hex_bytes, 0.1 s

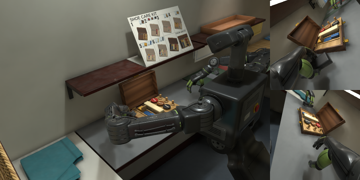R 353 824 1442, -9 100 -1, -99 -10 -8, 50, tips 15 14 124, 24 79 125, 7 79 125, -10 40 66, -22 38 59. L -112 831 1160, 1 97 25, -26 24 -93, 35, tips 15 -22 124, 24 -71 125, 6 -72 125, -11 -42 56, -22 -42 51. Base. Camera 913, -3 48 88, 100 6 0

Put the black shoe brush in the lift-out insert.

80080080080080080078F8008008008008008008008008008008008008008008008437EE7E781982B8B0CAB800800800800800800800800800800800800800800800800800800
